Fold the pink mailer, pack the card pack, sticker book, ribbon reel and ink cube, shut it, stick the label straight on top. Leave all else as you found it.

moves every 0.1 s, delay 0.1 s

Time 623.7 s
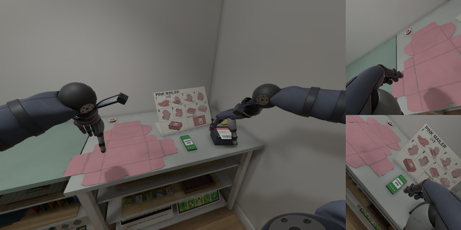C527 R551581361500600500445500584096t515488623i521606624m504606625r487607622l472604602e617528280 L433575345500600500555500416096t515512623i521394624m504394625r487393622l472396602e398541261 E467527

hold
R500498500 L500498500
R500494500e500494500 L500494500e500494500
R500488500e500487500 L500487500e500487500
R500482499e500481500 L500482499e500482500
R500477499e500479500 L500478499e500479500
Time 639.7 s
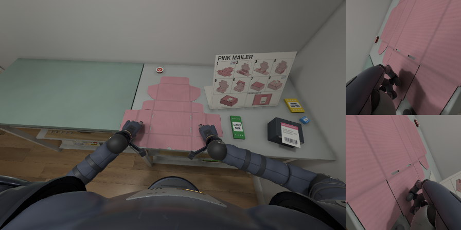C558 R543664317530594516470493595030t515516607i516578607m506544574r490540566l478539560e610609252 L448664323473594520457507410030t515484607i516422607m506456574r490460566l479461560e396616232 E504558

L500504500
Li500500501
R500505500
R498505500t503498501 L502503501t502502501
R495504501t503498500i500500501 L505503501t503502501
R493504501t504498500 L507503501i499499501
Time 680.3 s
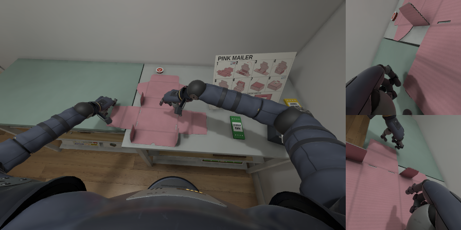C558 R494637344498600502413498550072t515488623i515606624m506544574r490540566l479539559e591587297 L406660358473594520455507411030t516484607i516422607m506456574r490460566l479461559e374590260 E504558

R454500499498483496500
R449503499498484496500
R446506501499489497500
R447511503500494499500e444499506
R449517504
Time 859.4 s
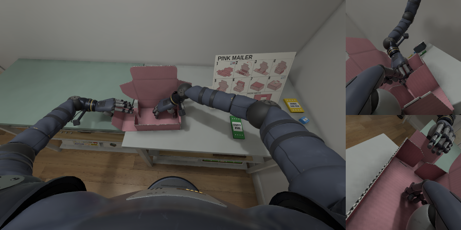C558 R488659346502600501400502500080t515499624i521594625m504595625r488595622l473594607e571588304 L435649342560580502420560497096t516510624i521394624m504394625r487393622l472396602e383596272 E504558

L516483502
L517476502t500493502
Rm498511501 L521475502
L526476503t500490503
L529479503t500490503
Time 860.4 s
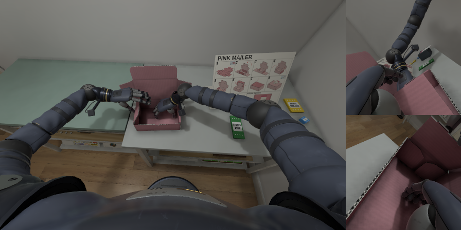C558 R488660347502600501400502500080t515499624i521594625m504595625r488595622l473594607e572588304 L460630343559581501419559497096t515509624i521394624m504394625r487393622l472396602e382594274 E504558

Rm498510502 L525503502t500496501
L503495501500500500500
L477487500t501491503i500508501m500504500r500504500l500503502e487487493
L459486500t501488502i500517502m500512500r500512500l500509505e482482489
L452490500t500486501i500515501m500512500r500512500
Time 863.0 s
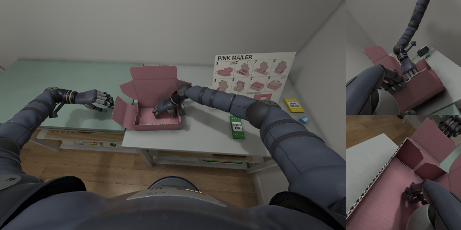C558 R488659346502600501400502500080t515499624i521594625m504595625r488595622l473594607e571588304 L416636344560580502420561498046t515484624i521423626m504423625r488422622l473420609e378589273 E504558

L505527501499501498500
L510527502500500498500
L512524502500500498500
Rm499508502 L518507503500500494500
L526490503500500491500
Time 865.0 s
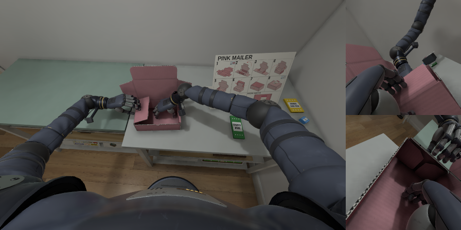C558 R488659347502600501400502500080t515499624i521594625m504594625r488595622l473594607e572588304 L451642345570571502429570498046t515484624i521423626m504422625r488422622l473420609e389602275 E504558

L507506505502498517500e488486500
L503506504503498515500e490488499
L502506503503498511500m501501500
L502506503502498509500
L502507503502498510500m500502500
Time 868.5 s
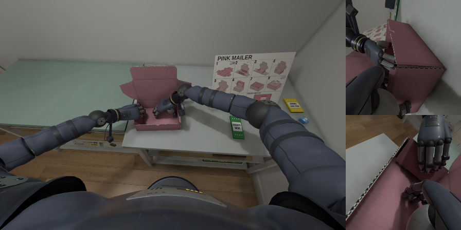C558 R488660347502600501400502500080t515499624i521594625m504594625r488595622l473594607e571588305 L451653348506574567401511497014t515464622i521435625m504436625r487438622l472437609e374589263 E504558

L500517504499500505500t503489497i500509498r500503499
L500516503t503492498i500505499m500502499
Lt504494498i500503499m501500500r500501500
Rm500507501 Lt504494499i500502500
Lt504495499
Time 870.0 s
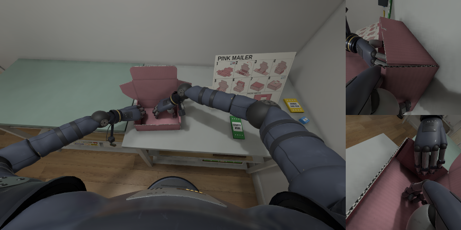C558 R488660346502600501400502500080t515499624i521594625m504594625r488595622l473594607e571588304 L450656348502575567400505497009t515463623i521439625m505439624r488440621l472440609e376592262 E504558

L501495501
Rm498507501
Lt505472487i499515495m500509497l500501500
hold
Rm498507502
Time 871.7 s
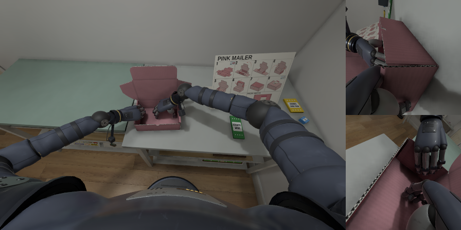C558 R488660347502600501400502500080t515499624i521594625m503594625r488595622l473594607e571588305 L450656349502574567400506496006t515463623i521442624m504441624r487441621l472441609e376592263 E504558

hold
L501510501
Rm500508501 L501513501
L501515501
L501516501t505471486m500505498
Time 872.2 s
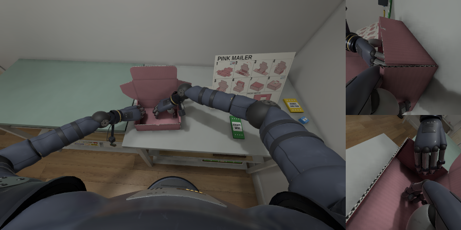C558 R488660347503600501400503500081t515499624i521594625m503595625r488595622l473594607e571588305 L450656349502574567400506496004t514463623i521444624m504442623r487442620l472441609e376593264 E504558

L501516501i499511495
Rm500507501 L501516501
hold
Rm500506502
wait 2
Rm501506501 L501519502t505476489i500509496m501504499r501501500l501501500
L500521502t505479491i500507497m501503499
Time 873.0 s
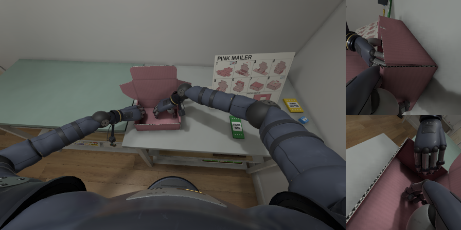C558 R488660347503600501400503500081t515499624i521594625m503595626r488595622l473594607e571588305 L450657350501575567400505495003t513462623i521444624m504443623r487442620l472441609e376593264 E504558

L500521501t505480493i499506498m501502500
Rm501505501 L500521501500502500500t504482493i499505498r500501500
Rm501504501 Lt504483494m500502500
Li500504499
Rm501504501 Lt505484495
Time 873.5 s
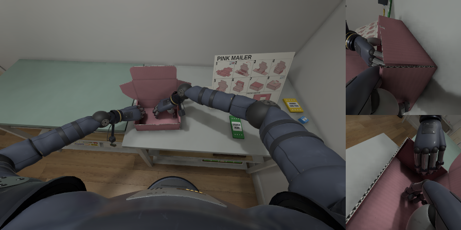C558 R488660348503600501400503500081t515499624i521594625m504596625r488595622l473594607e571588306 L450657350501575566400506495004t512463623i520444623m504443624r488441621l472441609e376593265 E504558

Rm501503501
Lm500501499
Lt505485495i500503499
L500520501t505487496i500502499m499500500
Rm501502501 L500521501t505488496i500501499
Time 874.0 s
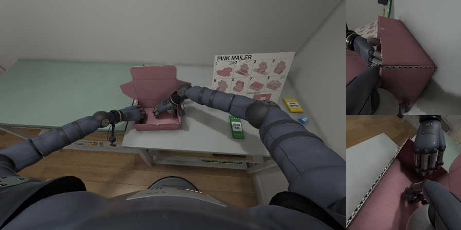C558 R488660347503600501400503500081t515499624i521594625m504596625r488595622l473594607e571588306 L450658350501575566400506495005t512464623i520444624m504443624r488442621l472441609e376593265 E504558

Lt505489497
Rm502502501 Li500501500m501500500
Rm502501501 Lt504490497
L499520501
Li501500500m500499500
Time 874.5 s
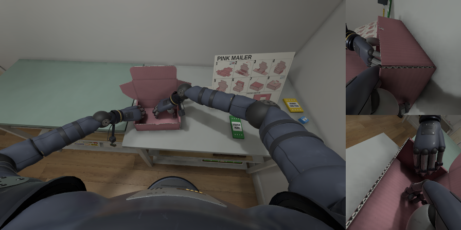C558 R488660347503600501400503500081t515499624i521594625m504596625r488595622l473594607e571588305 L450658350501576565400506495006t512464623i520444624m504442624r488442621l473442609e377593265 E504558

Rm501501502
Lt504491498
Rm501500502 L499520501t504492498i499500500r500499500
L499521501i499499500
Lt504493498
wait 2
R500490501499500498500t500508500i500491500m500492501r500493500l500491502 L499511502501501500500t504495499i500498501m500498501r500498500l500498500
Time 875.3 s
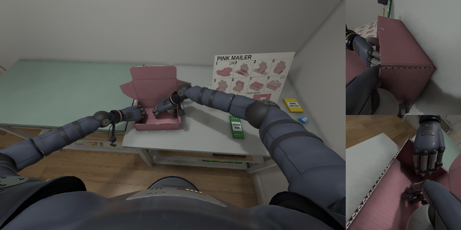C558 R488660348503600501400503500081t515499624i521594625m504595625r488595622l473594607e570588306 L450658350501576565400506495008t512465624i520443624m504441624r488441621l473442609e377593265 E504558

R500468501t500512500i500488500m500488500r500489500l500488502 L498503502500500500500t503502500i500493501m500494501r500494501l499493501
R504453503500502500500t500511500i500488500r500489500l500494501 L500501503t502510501i501489501m500489501r500490501l499488501
R511452500500505501500t500504500i500495500r500496500 L500499501t501513501i501489501m500490501r500490500l499488500
R520455496499509502500t500503500i500497500m500495500r500495500l499499499e532475499 L500487498l501492499
R527461494499512502500t500503500 L498473498i500497500
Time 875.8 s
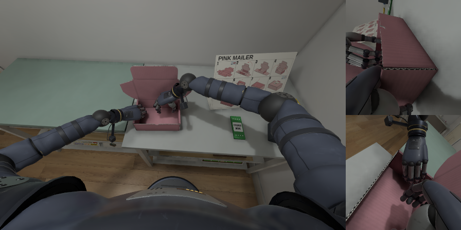C558 R491642346503600501400502504057t515510625i521581625m504584625r488583622l473585610e580580305 L451657348501577564400506494026t515473624i521432625m504431625r488431622l472430610e377592263 E504558

R532477492502514501500t500499500i500499500m500499500 L496460500m500499500
R534492489504516499500t500506500i500496500m500499500 L498456500499499499500l500499500
R534499487505517499500t500502500i500499500 L505468496496494498500
R534500487506518499500t500507500i500497500m500497500 L513484491493488496500
R535500486506518499500t500499500i500502500m500499500 L516492489492485495500
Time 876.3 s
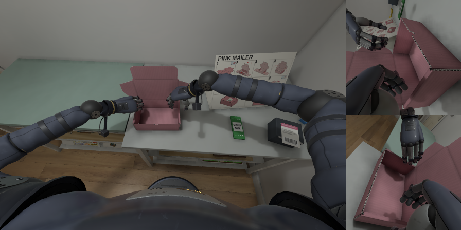C558 R508631341502600506405500531049t515515625i521578625m504580625r488580622l472582609e601572298 L450639348500578562401507491034t515478624i521429625m504429626r488429621l473426609e373586261 E504558

R535500487505517498500 L516493490492484496500
R534500487505517498500 L516494490491484496500
R533499488506518499500t500499500 L515494490491484495500
R534499487506518499500 L515493490492484495500
R534500487506517498500 L515492490492484495500
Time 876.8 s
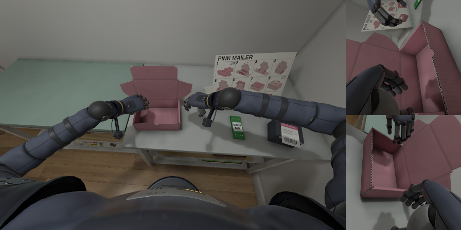C558 R527630334508598516421497561050t515514625i521579625m504579625r488580622l472582609e617574282 L458635341491588547409512461034t515478624i521429625m504429626r488429621l473426609e380598259 E504558

R534500487506517498500e517500474 L516492490491484496500
R531500489506516498500 L516493490491485496500
R519500494503510499500 L515494490491485495500
R506500498 L514494491492486496500
R500500500 L508496495495491498500
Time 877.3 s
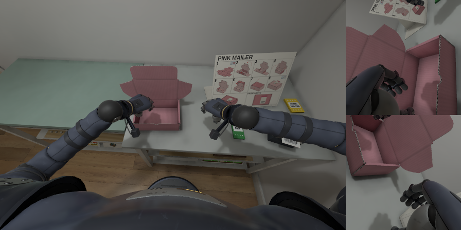C558 R543630329515596522441491581050t515514625i521579625m504579625r488580622l472582609e625574269 L467631335488595527428510432034t515478624i521429625m504429626r488429621l473426609e394612262 E504558

R499501500500500499500 L503499498
hold
hold
hold
hold
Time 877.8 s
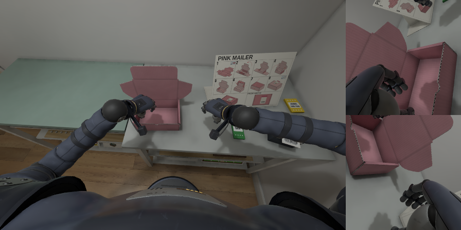C558 R543630328516596522441492581050t515514625i521579625m504579625r488580622l472582609e625574270 L469630333487596524431509428034t515478624i521429625m504429626r488429621l473426609e396613263 E504558

R501500499 L500500500
R501499498 L500499498
hold
R500500499
hold
hold
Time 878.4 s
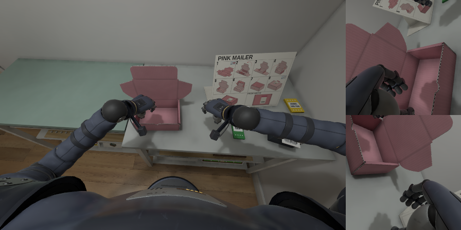C558 R544630328516596522441492581050t515514625i521579625m504579625r488580622l472582609e625574269 L469630333487596524431509428034t515478624i521429625m504429626r488429621l473426609e396613263 E504558

R500500500
R500499500e501501500 Le501504501
Re501503501 L501499500e502508504
Re502506501 Le501511507
Re502508501 Le501513509
Re502510501 Le501515510
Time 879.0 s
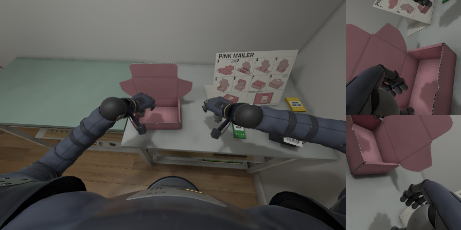C558 R544626328516596522441492581050t515514625i521579625m504579625r488580622l472582609e626572269 L469626333487596524431509428034t515478624i521429625m504429626r488429621l473426609e396612264 E504558

Re502510502 L499500500e501514511
R500500500e501508502 Le501513510
R500500500e501507501 L500500500e501510507
Re501505500 Le500506505
hold
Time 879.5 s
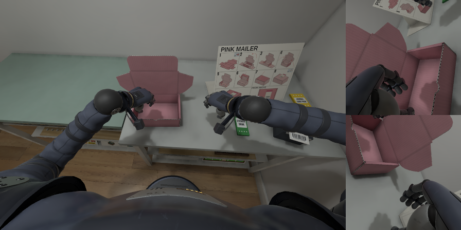C558 R544618328516596522441492581050t515514625i521579625m504579625r488580622l472582609e626569270 L469618333488596524431509428034t515478624i521429625m504429626r488429621l473426609e397611269 E504558

hold
hold
hold
B500500502
B502500511
B505500527
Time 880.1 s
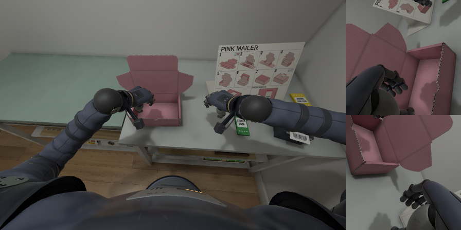C558 R544617328516596522441492581050t515514625i521579625m504579625r488580622l472582609e626569270 L469617333487596524431509428034t515478624i521429625m504429626r488429621l473426609e397611270 E504558

L498501501 B508500543
R498501502 B510501555
B512501563
R498500500 B512501565
B511501560
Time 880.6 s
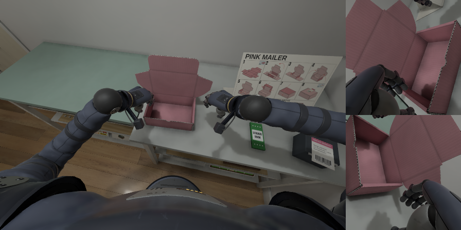C558 R543617328516596522441492581050t515514625i521579625m504579625r488580622l472582609e626569270 L469618333487596524431509428034t515478624i521429625m504429626r488429621l473426609e397611270 E504558

B509501552
B507500539
R501500499 B504500522
R502500499
L502499499
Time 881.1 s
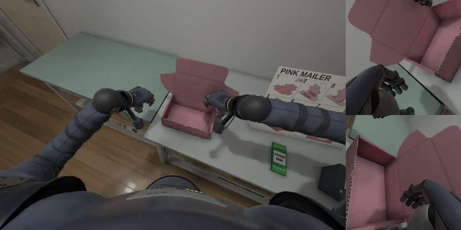C558 R543617328516596522441492581050t515514625i521579625m504579625r488580622l472582609e627569270 L469618333488596524431509428034t515478624i521429625m504429626r488429621l473426609e397611269 E504558

hold
hold
hold
R500500500
hold
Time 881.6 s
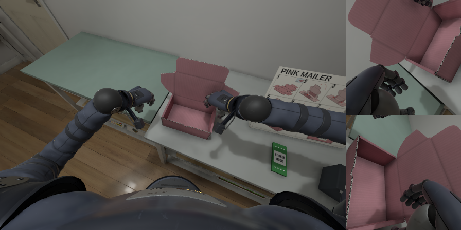C558 R544617328516596522441492581050t515514625i521579625m504579625r488580622l472582609e626569270 L469617333487596524431509428034t515478624i521429625m504429626r488429621l473426609e397611270 E504558

hold
hold
hold
E495499
E474497
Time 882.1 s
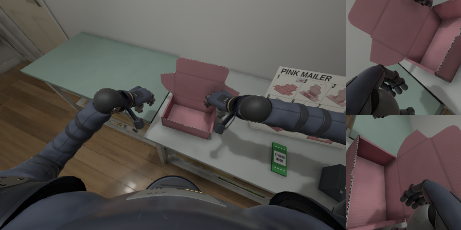C558 R544617328516596522441492580050t515514625i521579625m504579625r488580622l472582609e626569270 L469617333487596524431509428034t515478624i521429625m504429626r488429621l473426609e397611270 E504558

E443492
E410487
E382483
E365481
E362481
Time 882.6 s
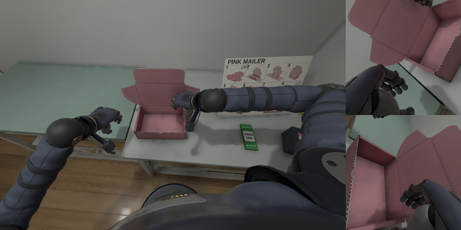C555 R502619337506596526414492551050t515514625i521579625m504579625r488580622l472582609e601570316 L431619312479596517465509407034t515478624i521429625m504429626r488429621l473426609e390612226 E480555

E372482
E395485
E428490
hold
hold
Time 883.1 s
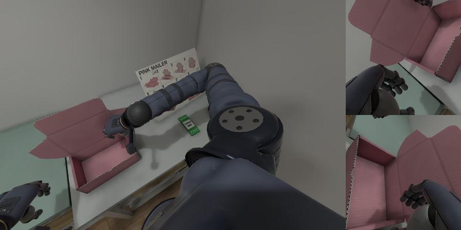C550 R442620319491596525401492494050t515514625i521579625m504579625r488580622l472582609e535571357 L397620259473596502523509403034t515478624i521429625m504429626r488429621l473426609e411613164 E446550

hold
hold
hold
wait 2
Re501506498
Re504515496
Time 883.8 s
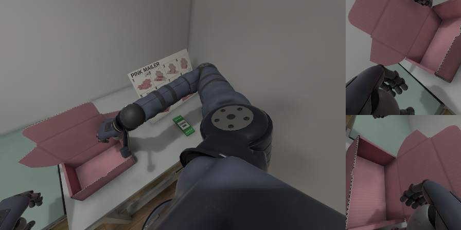C550 R439620317490596525401492491050t515514625i521579625m504579625r488580622l472582609e531572358 L396620256473596501526509404034t515478624i521429625m504429626r488429621l473426609e413614161 E445550

Re505522493
Re505525491
Re505526490
Re504527489
Re503528487
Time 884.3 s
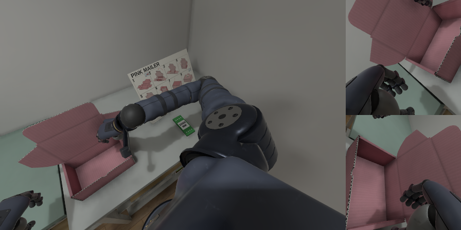C550 R439620317490596525401492491050t515514625i521579625m504579625r488580622l472582609e534583354 L396620256473596501526509404034t515478624i521429625m504429626r488429621l473426609e414613161 E445550

Re502529485
Re502529483
Re501530481
Re499531478
Re498530477
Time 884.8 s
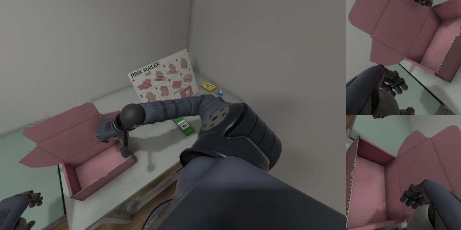C550 R439620317490596525401492491050t515514625i521579625m504579625r488580622l472582609e535598346 L396620256473596501526509404034t515478624i521429625m504429626r488429621l473426609e413613161 E445550

Re498519484
hold
hold
R503500499499500499500t500499500m500501500r500501500
R516498498496500494500t500491500i500509500m500509500r500509500l500509500
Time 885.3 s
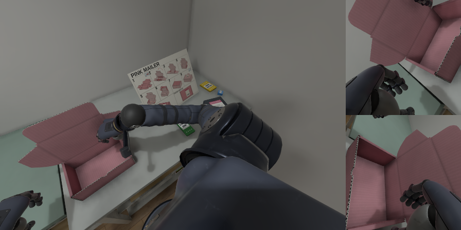C550 R440620317490596524401492491050t515514625i521579625m504579625r488580622l472582609e535607340 L396620256473596501526509404034t515478624i521429625m504429626r488429621l473426609e413613161 E445550

R528496498492499489500t500483500i500517500m500518500r500517500l500515497
R530496501489498487500t500478499i500523499m500523500r500521500l500518493
R528497506488498487500t500482498i500517498m500518499l500512494
R531499515488500491500r500509499
R536500522489502496500m500503500r500505499
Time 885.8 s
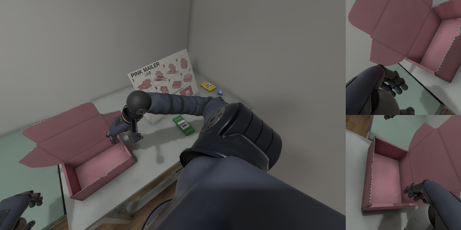C550 R454619318508599508401509489096t515490624i521604624m504605625r488603622l473601604e541600344 L396620256473596501526509404034t515478624i521429625m504429626r488429621l473426609e414613161 E445550

R532499522493502500500i500501500
R525499518496502502500e542470498
R520500516498503503500e538463499
R519500516499504503500e536454499
R518500515499503503500e530468493
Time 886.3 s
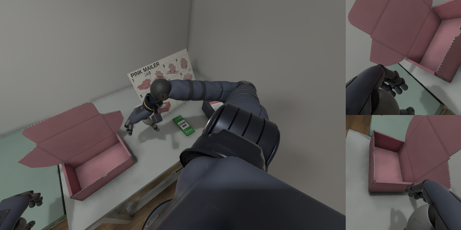C550 R469619328507600498400507493096t515488623i521606624m504606625r488607621l472602603e566582345 L396620256473596501526509404034t515478624i521429625m504429626r488429621l473426609e413613161 E445550

R517500514500503503500e524496484
R518501514501503503500e521521475
R518500514501504502500e518529472
R519500515501504502500e516527471
R527501522503506503500
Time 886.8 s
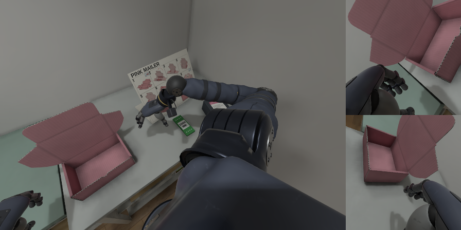C550 R478619336501600497400501499096t515488623i521606624m504606625r488607621l472603603e579582335 L396620256473596501526509404034t515478624i521429625m504429626r488429621l473426609e413614161 E445550

R536502529505509503500
R542501532507512502500
R542501533508513501500
R541502533509513499500
R540502533510513498500
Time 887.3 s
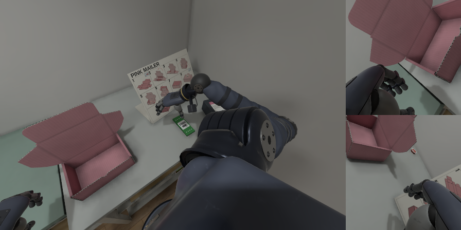C550 R498619352496600509402495518096t515488623i521606624m504606625r488607621l472603603e590594311 L396620256473596502526509404034t515478624i521429625m504429626r488429621l473426609e413613162 E445550

R539502533511514497500
R539501532510514496500
R539501533507513497500
R539502534505511498500
R540502534502509498500
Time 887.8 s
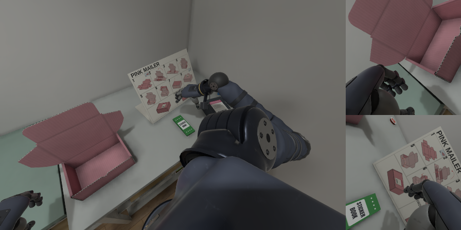C550 R523620373506597525410494543096t515488623i521606624m504606625r488607621l472603603e594597297 L396620256473596502526509404034t515478624i521429625m504429626r488429621l473426609e413614162 E445550

R540501534501509499500
R540501534501509499500
R540501534500508499500e502493508
R540501534500508499500e502492511
R540501535500508499500
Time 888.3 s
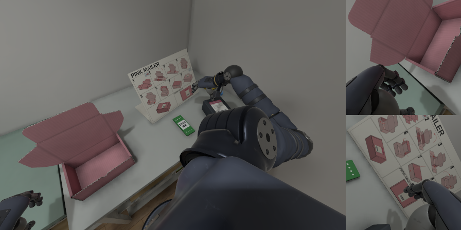C550 R543621390511596524417496555096t515488623i521606624m504606625r488607621l472603603e595595299 L396620256473596502526509404034t515478624i521429625m504429626r488429621l473426609e413614162 E445550

R541501535501508499500
R540500534501508499500
R540501534500509499500
R540501535500509499500
R535502538501508499500
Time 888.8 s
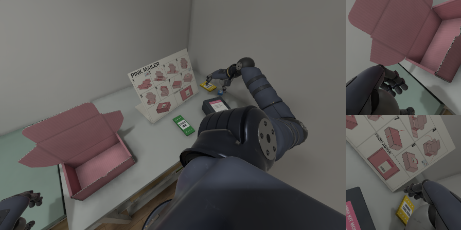C550 R566622409515596521427497568096t515488623i521606624m504606625r488607621l472603603e594591307 L396620256473596502526509404034t515478624i521429625m504429626r488429621l473426609e413613162 E445550

R528503542501507499500
R510505546501506499500
R491507548500504499500
R480509547500503499500e476478543
R477511545501502499500
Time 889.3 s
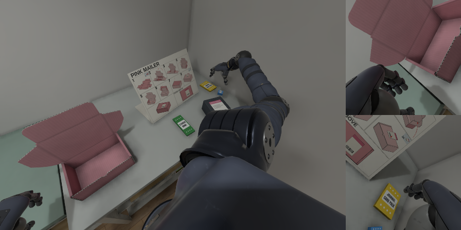C550 R573625433518596519434497575096t515488623i521606624m504606626r488607621l472603603e586584326 L396620256473596502526509404034t515478624i521429625m504429626r488429621l473426609e413613161 E445550

R481517535
R487524524501501500500
R490527517501501500500
R493517511
Re495499504
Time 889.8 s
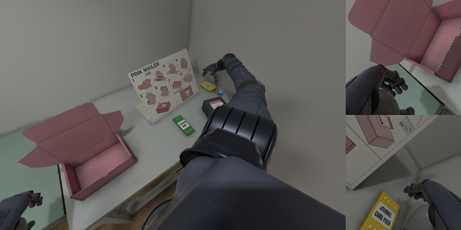C550 R565636448519596519436497577096t515488623i521606624m504606626r488607621l472603603e571579343 L396620256473596501526509404034t515478624i521429625m504429626r488429621l473426609e413613161 E445550

hold
hold
hold
Rt500497499i500504498m500502499
Rt499489495i500512493m500509495r500505498l499503498
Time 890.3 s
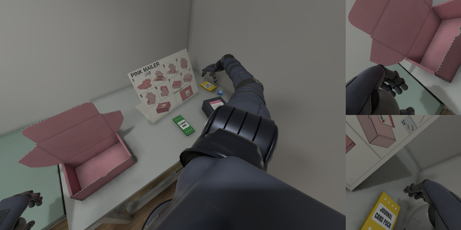C550 R565636448519596520436497577096t515488623i521606624m504606625r488607621l472603603e570578344 L396620256473596501526509404034t515478624i521429625m504429626r488429621l473426609e413613162 E445550

Rt499483491i500516490m500513492r500512493l499509494
Rt501481486i500518487m500519487r500519487l498517487
Rt499487489i500511490m500512490r500514489l498518484
Rt500494493i500507493m500510492l499511489
Rt500497497m500505496r500506495
